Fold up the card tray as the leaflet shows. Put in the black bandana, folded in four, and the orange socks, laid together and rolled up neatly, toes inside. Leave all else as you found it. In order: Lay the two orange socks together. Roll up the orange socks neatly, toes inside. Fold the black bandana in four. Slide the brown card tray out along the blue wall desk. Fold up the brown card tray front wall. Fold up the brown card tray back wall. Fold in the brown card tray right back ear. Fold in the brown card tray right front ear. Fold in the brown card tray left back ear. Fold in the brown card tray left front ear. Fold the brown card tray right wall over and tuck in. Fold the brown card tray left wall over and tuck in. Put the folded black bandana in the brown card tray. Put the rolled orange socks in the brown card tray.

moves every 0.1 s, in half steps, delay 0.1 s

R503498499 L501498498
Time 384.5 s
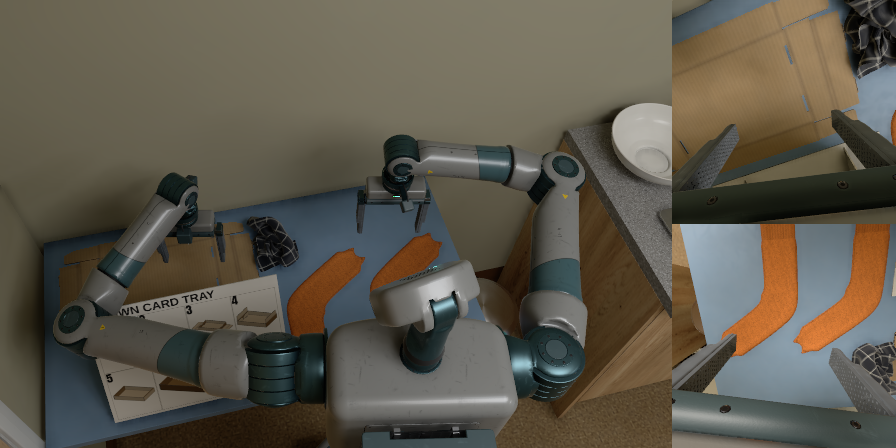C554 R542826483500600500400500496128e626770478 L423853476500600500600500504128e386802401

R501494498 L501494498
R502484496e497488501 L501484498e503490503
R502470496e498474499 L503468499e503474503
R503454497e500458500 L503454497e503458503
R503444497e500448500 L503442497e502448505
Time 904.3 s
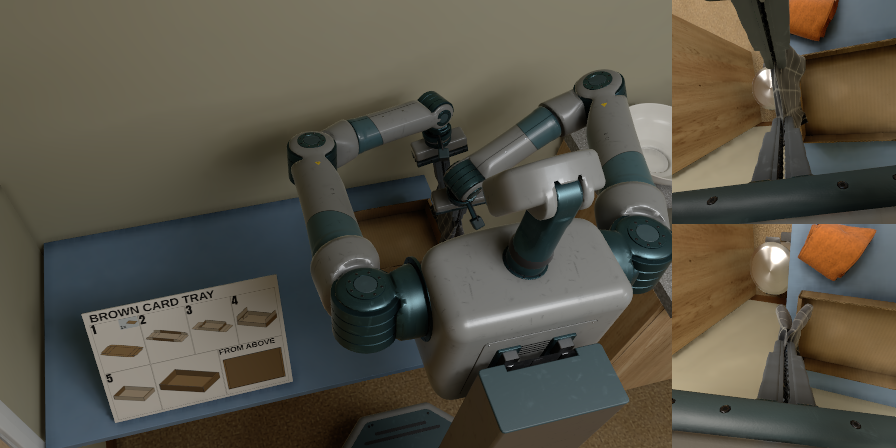C554 R588836503515593533404521484003e649743513 L582835523526596491406523474004e496760478

R529534535504504487500 L528536537507498485500
R511546516505504485500 L513546517507498485500
R497546501504502487500 L499546502506498487500e490536486
R493538496503502491500 L493536496505498491500
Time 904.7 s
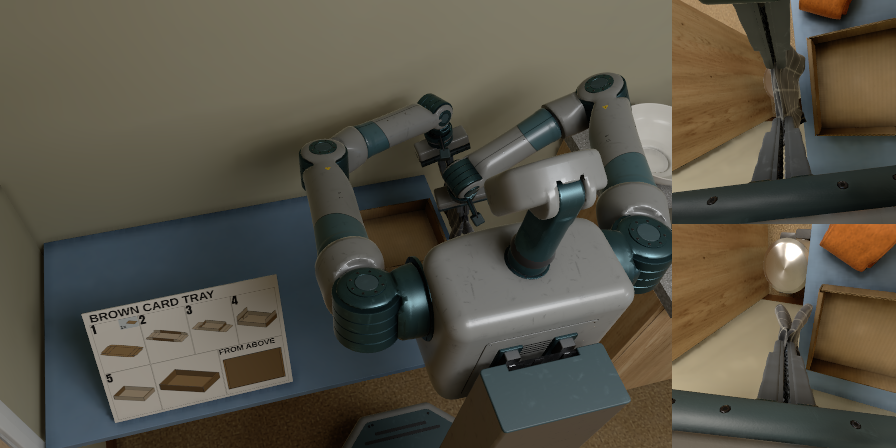C554 R592842509523591534405529486003e650745513 L587842530533594494408530474004e501765478

R496522494502502494500 L493520496
L497510495501498496500
L501502498
hold
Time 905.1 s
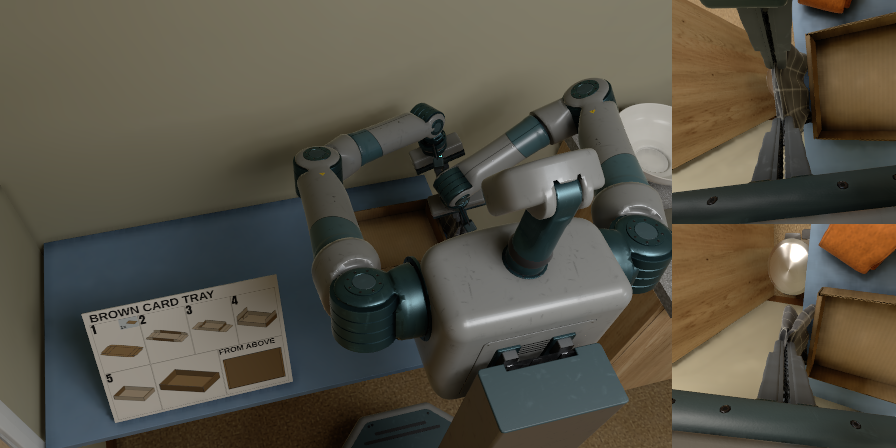C554 R592846509526590535406532487003e645749512 L586846529536593496410534473004e499769476

hold
hold
hold
hold
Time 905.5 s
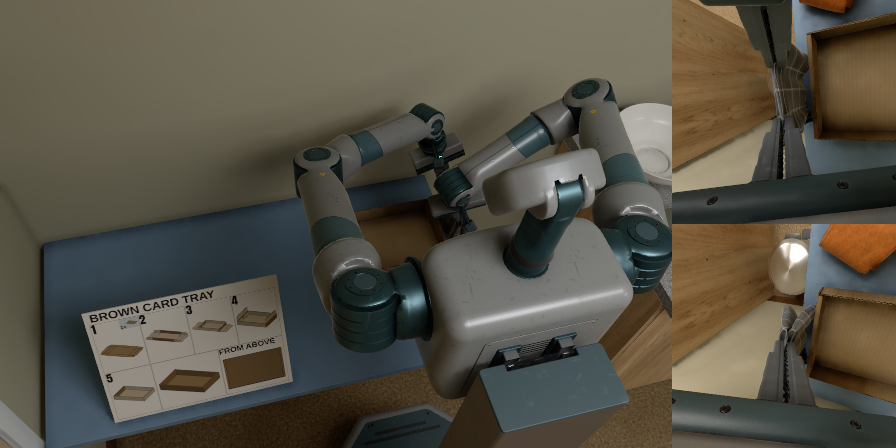C554 R592846509526590535406532487003e645749512 L586846530537593496410534473004e499769476

hold
hold
R499498497
hold
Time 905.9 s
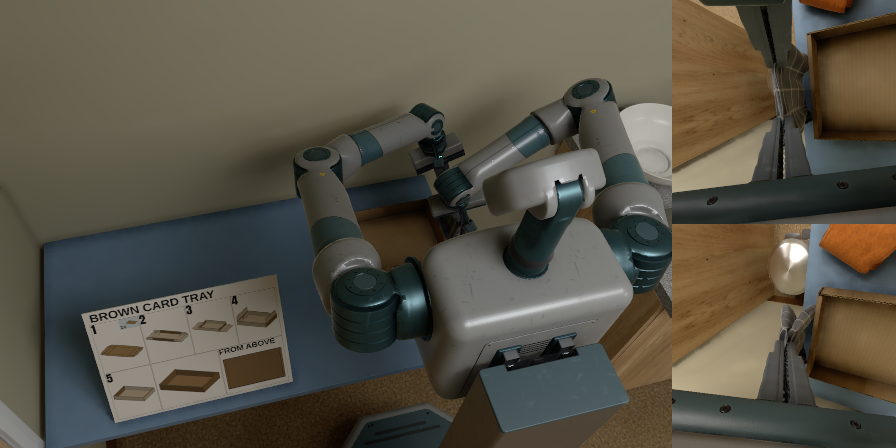C554 R592846509526590535406532487003e645749512 L586846530537593496410534473004e499769476

hold
hold
hold
hold
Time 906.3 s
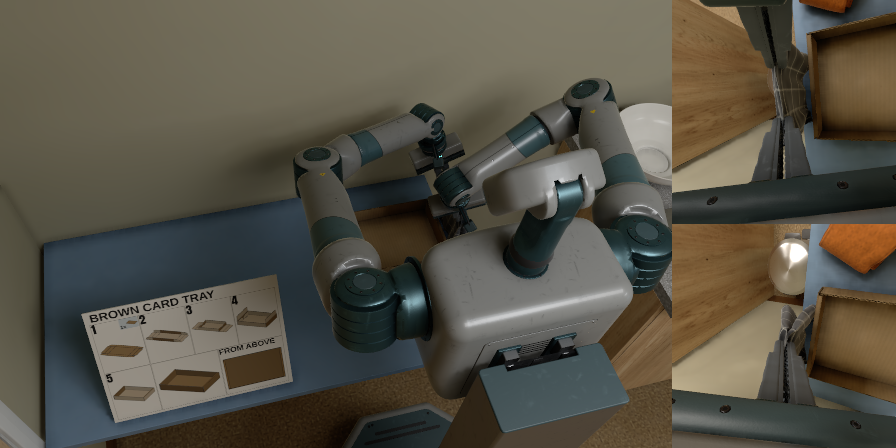C554 R592846509526590535406532487003e645749512 L586846530537593496410534473004e499769476

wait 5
R493500496 L493500496
R487504494 L487502494
R479508493501502498500 L479508493501500498500
R473510491501502496500 L473512491501500496500
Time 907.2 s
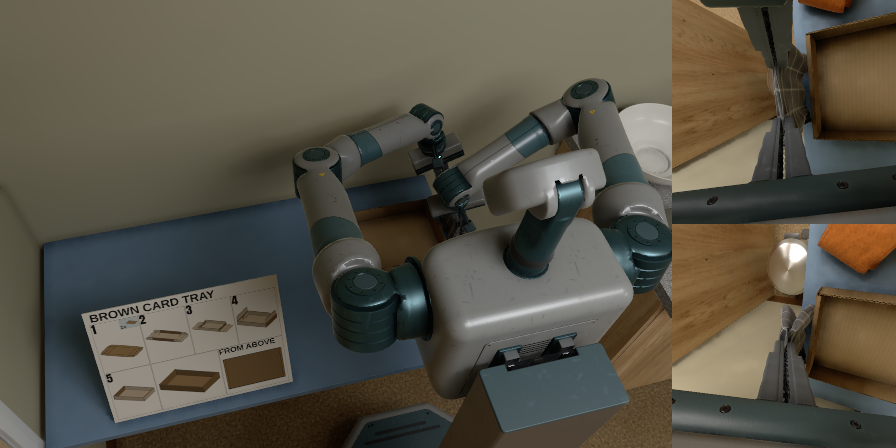C554 R591847509526590535406532487003e644749512 L586847529537593496410534473004e498769476

R470514490502502494500 L467516491502500494500
R466516489 L466516489
R466518489502500494500 L466518489502500494500
R466520489 L465518491
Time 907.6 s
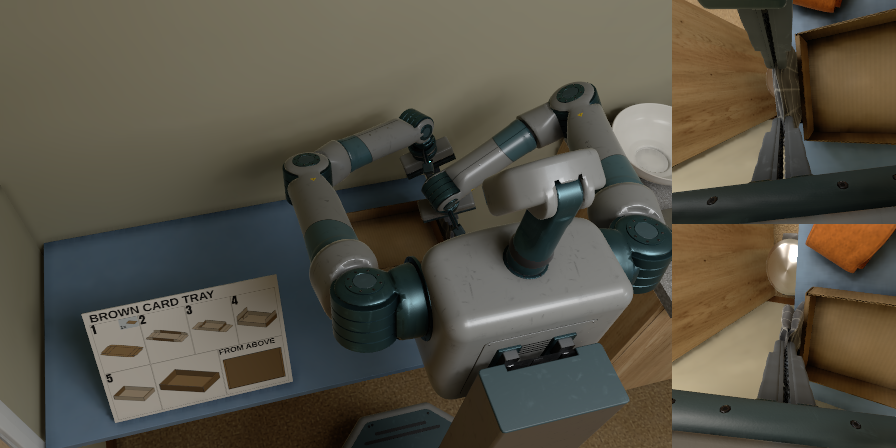C554 R586849507529589535407535489003e637752512 L581849528539592496411537473004e493772474

R466522489501502496500 L465520491502498494500
R468522489501502496500 L465522491
R468522489500502494500 L468524489502498494500
R468522489 L467524491502500494500
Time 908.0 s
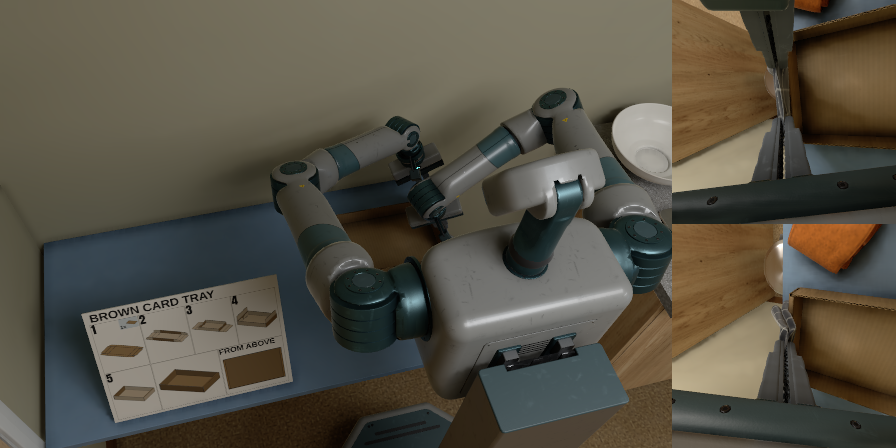C554 R580853506531588536408537490003e629756511 L575853527541591497412539473004e487775470

R470526490502502494500 L470526490502500494500
R470528490 L470528490501500496500
R472528491502502494500 L473528491501498496500
R473526491 L473528491502498494500e482516486
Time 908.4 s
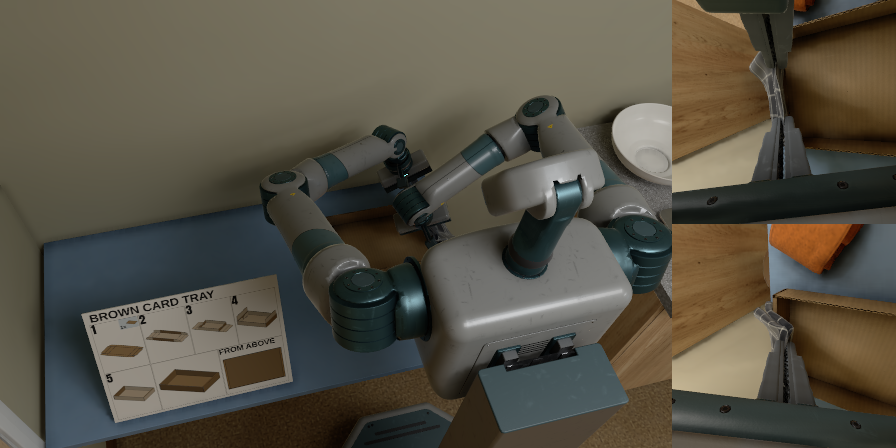C554 R575858505535587536409540491003e621761509 L570858525544590498413542473004e482778467

R473528491501502496500 L473528491
R473528491501502496500 L473528491502500494500
R472528491501500496500 L472528491
R473528491501500496500 L472528491501500496500
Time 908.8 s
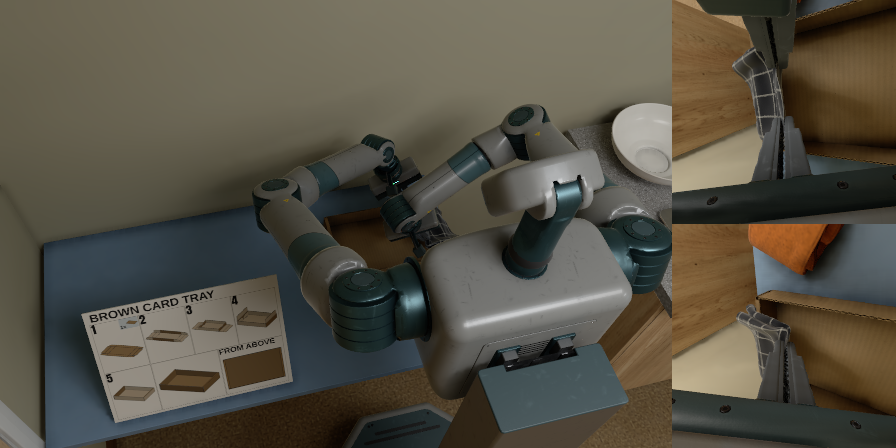C554 R570863503537586536410543492003e614765507 L565863524547588499415545473004e478781464

R472528491501500496500 L473528491501498496500
R473528491501502496500 L473528493501498496500
R472528491501502496500 L472528491501498496500
R473528491 L472528491501500496500
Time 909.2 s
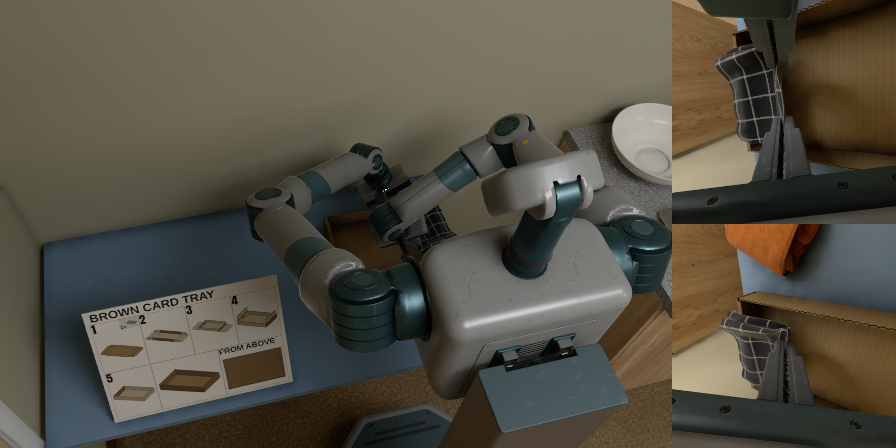C554 R564869502540584536411546493003e605771503 L559869523549587500416548473004e474785459

R472526491501500496500 L472528491501500496500
R472526491 L471526492501500496500
R472524491501500496500 L473524491501500496500
R475520492 L475520492
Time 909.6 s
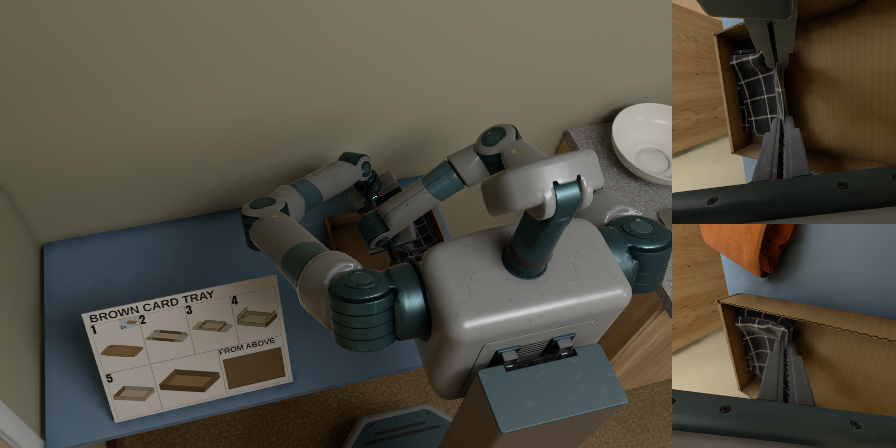C554 R560873501542583536412547493003e600774500 L555873522551586500417549473004e472788456

R480516491 L479516493501498498500
R484512492 L484512492
L491506495
hold
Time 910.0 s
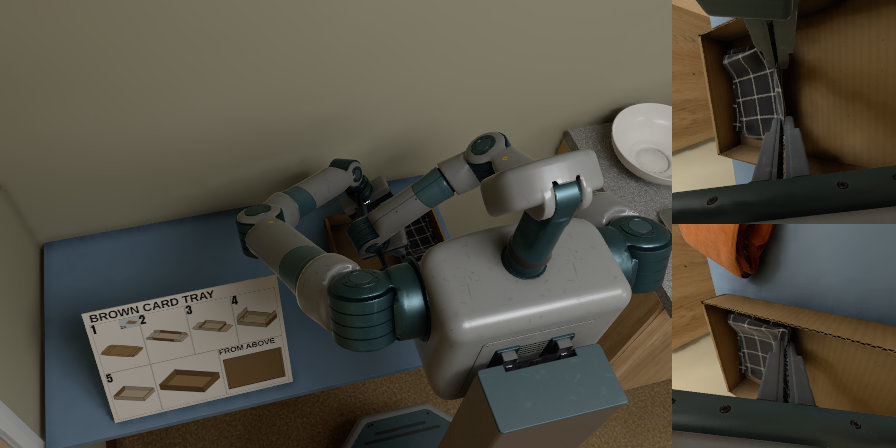C554 R555877500543582537413548494003e595777496 L550877520553585501418551472004e470790453

hold
R503498499501502498500
hold
hold
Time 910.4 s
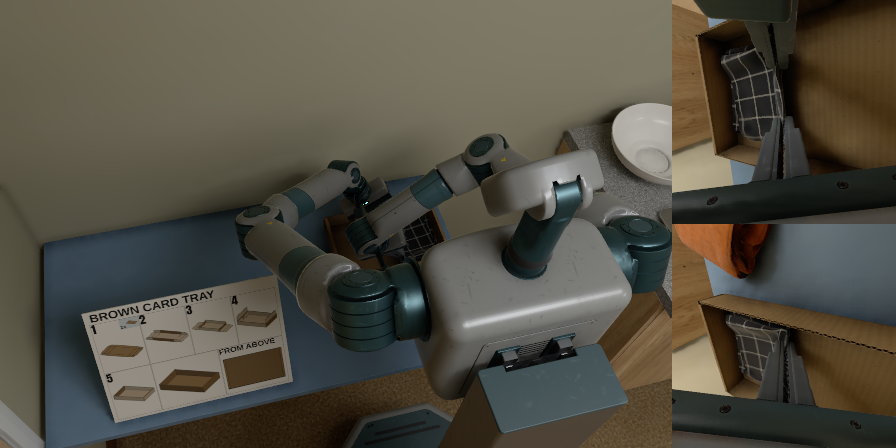C554 R555877500543582537413549494003e595777496 L550877520553585501418551472004e470790453

hold
R501500498500500500525 L503498499500500500524
hold
hold
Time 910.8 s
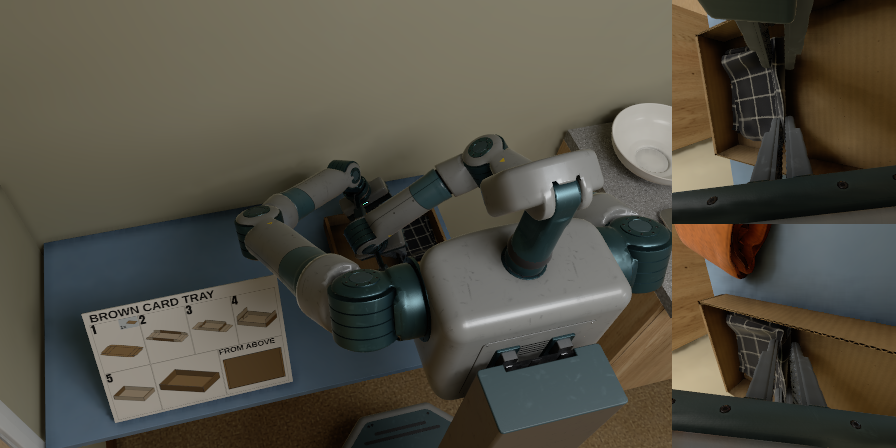C554 R555877500544582537413549494028e595777496 L550877520553585501418551472021e470790453

R503498499
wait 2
L501498498
R497496497 L497498497
R489496494 L489496496
R481494494 L481494494
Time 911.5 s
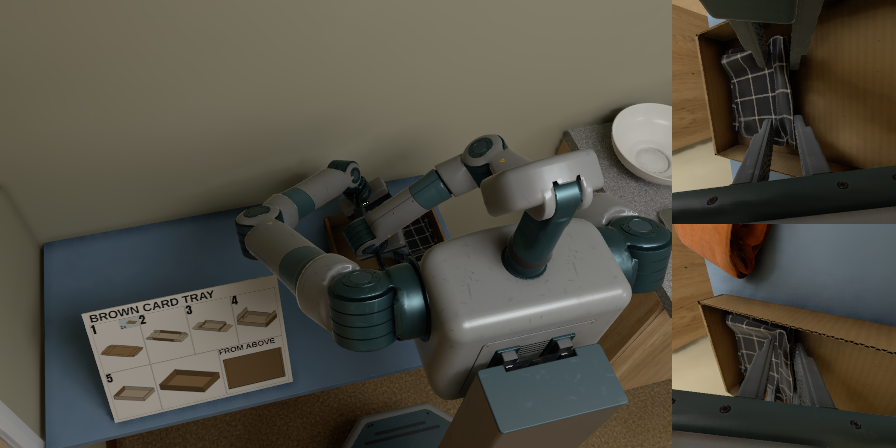C554 R555877500544582537413549494028e594777495 L550877520553585501418551472028e470790453

R475494492 L475492492
R471490492 L470490490
R468488489 L468488489
R468482489501498504500 L468482489499502502500
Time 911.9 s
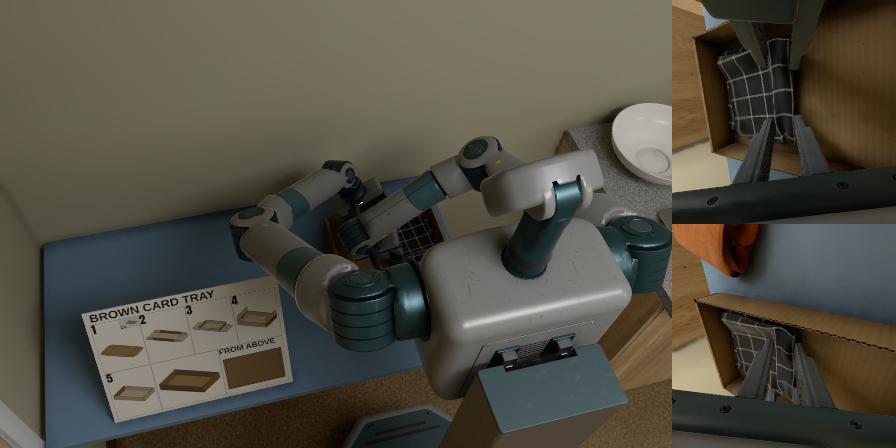C554 R551877499544582536413549494028e591777494 L546877519553585501419551472028e467789451

R471478492500498506500 L470478490499502504500e477478499
R475472494500498506500 L475472494500502506500
R481468494498498506500 L481468494499500508500
R487464496497498508500 L487464496497502508500
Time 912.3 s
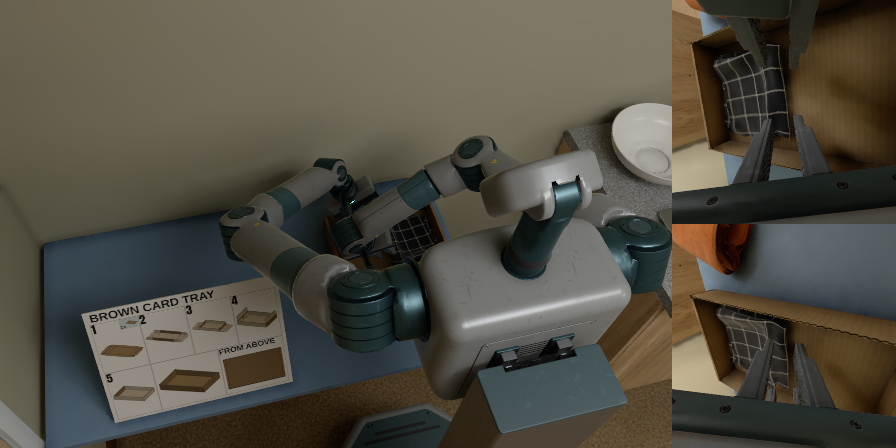C554 R545873497541583537412547493028e588774493 L540873518551586500417549473028e461785450

R493462496497498509500 L491462495497502509500
R497460497498496512500 L497462497496502511500
R499460497498496512500 L499460497496502511500
R501460498498496512500 L499460497496502511500
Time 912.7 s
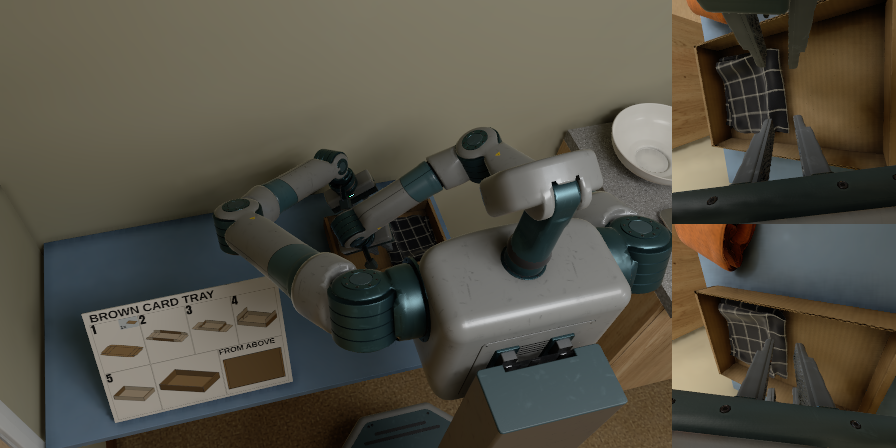C554 R543867496537586536410542491028e590771496 L538867517547588499415545473028e460781452

R499462497496498511500 L499460497498502512500
R498462499497498509500 L499462497498502512500
R499466497497498508500 L501466498499502510500
R501472498497498508500 L501472498497500508500
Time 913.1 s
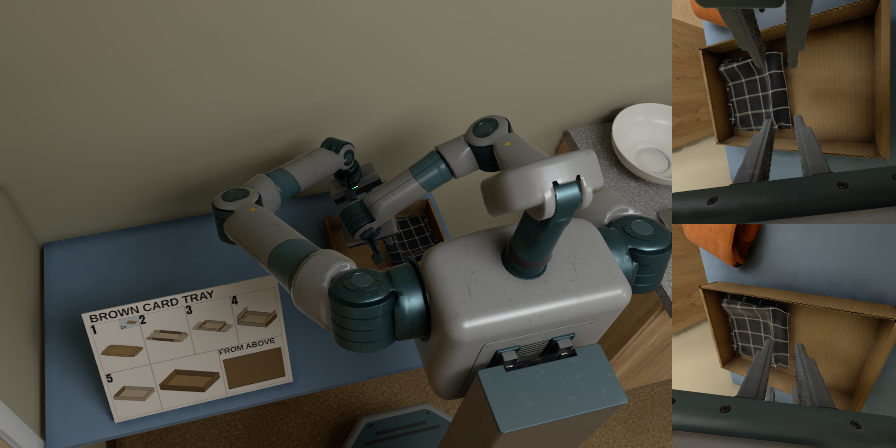C554 R542860496529589535407535489028e595765501 L537860517540592497411537473028e459775455

R503478499498498506500 L501478498498500506500
R503486499 L501484498
hold
L503496497
